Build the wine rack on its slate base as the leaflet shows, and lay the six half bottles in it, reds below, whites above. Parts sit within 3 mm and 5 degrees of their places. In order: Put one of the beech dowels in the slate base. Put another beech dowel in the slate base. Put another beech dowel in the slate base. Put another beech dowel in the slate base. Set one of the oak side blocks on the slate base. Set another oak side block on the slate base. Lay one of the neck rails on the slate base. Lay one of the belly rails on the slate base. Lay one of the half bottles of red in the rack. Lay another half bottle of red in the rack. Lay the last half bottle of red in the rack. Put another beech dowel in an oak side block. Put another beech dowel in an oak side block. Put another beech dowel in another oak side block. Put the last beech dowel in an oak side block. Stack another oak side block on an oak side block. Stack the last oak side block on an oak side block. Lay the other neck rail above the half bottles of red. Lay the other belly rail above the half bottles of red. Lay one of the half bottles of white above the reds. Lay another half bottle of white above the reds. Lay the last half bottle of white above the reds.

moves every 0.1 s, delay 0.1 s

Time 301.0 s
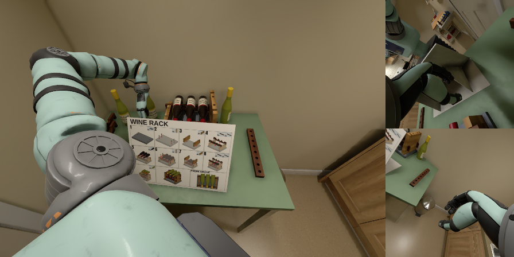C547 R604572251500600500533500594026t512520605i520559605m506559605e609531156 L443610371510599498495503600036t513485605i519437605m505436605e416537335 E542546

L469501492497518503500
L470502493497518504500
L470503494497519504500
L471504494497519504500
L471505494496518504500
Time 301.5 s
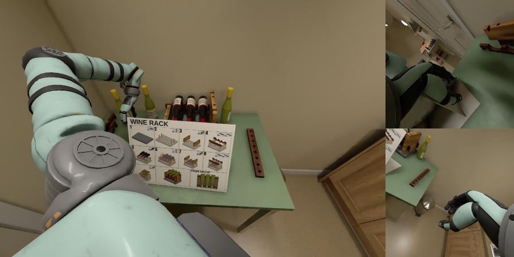C547 R604572251500600500533500594026t512520605i520559605m506559605e609531156 L426612367502600491529508595036t513485605i519437605m505436605e414536333 E542546

L471505495496518504500
L471505495496518504500
L472506495496518504500
L472506495496517504500
L471507495495517504500
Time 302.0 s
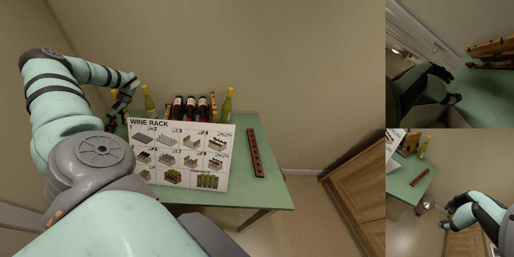C547 R604572251500600500533500594026t512520605i520559605m506559605e609531156 L410616365491598484559518579036t513485605i519437605m505436605e413536332 E542546

L471507495495518504500
L471507496495518504500
L471507496495517504500
L471507495494517504500
L471507494494517504500
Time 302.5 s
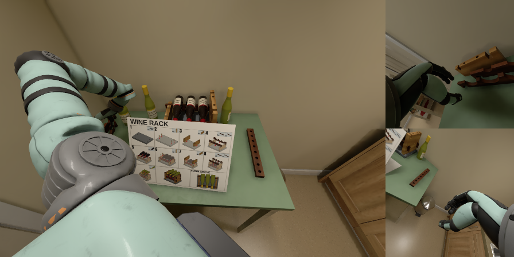C547 R604572251500600500533500594026t512520605i520559605m506559605e609531156 L393621363478595478579530553036t513485605i519437605m505436605e411537331 E542546

L470507494494517504500
L469506494494517504500
L469506494494517504500
L469506494494517503500
L469506493493517503500
